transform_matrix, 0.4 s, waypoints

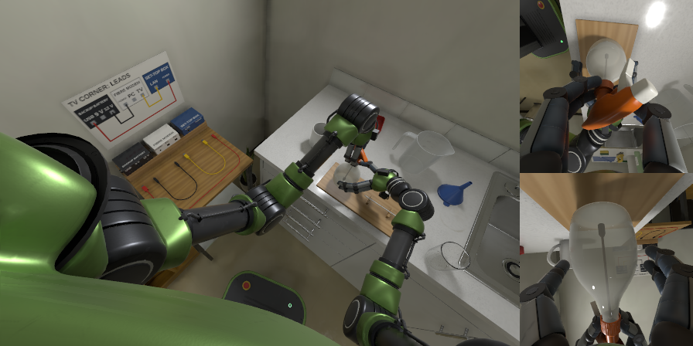R 606 -131 87, 23 84 -50, -97 26 0, 108, tips 0 -63 145, 12 62 146, -12 62 147. L 613 -119 177, -7 -20 -98, 93 -36 1, 17, tips 0 17 144, 12 -15 145, -12 -20 146. Base. Camera 99 24 772, 48 20 -85, 37 -93 0
right matrix: -0.132 -0.965 0.225 0.606 -0.481 0.261 0.837 -0.131 -0.867 0.002 -0.498 0.087; gripper: 0.108; thumb: 0.000 -0.063 0.145; index: 0.012 0.062 0.146; middle: -0.012 0.062 0.147
left matrix: 0.350 0.934 -0.066 0.613 0.912 -0.356 -0.202 -0.119 -0.212 0.011 -0.977 0.177; gripper: 0.017; thumb: 0.000 0.017 0.144; index: 0.012 -0.015 0.145; middle: -0.012 -0.020 0.146
base: 0.000 0.000 0.000

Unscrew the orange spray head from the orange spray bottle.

right matrix: -0.131 -0.966 0.224 0.607 -0.481 0.259 0.838 -0.131 -0.867 0.002 -0.498 0.087; gripper: 0.093; thumb: 0.000 -0.052 0.145; index: 0.012 0.051 0.146; middle: -0.012 0.052 0.147
left matrix: 0.349 0.935 -0.067 0.612 0.912 -0.355 -0.204 -0.119 -0.214 0.010 -0.977 0.176; gripper: 0.002; thumb: 0.000 -0.017 0.124; index: 0.012 0.011 0.132; middle: -0.012 0.017 0.125
